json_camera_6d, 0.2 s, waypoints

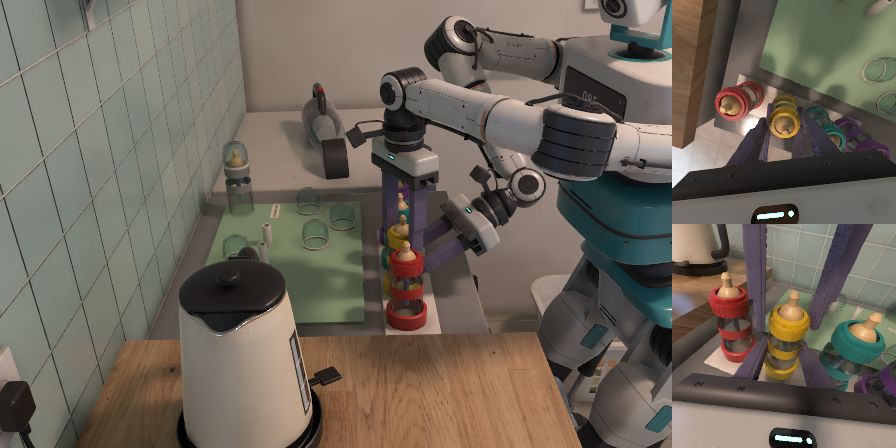R 115 74 1176, -85 53 4, -24 -45 86, 54. L 116 20 1146, 4 88 47, -48 -39 78, 64. Base. Camera 679, -4 -88 -47
{"right": {"position": [0.115, 0.074, 1.176], "rotation": [-0.476, -0.720, -0.505, -0.239, -0.447, 0.862], "gripper": 0.054}, "left": {"position": [0.116, 0.020, 1.146], "rotation": [-0.875, 0.259, -0.410, -0.483, -0.394, 0.782], "gripper": 0.064}, "base": [0.000, 0.000, 0.000]}

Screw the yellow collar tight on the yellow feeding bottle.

{"right": {"position": [0.115, 0.074, 1.176], "rotation": [-0.475, -0.718, -0.509, -0.239, -0.451, 0.860], "gripper": 0.046}, "left": {"position": [0.116, 0.020, 1.146], "rotation": [-0.824, 0.295, -0.483, -0.565, -0.367, 0.739], "gripper": 0.044}, "base": [0.000, 0.000, 0.000]}
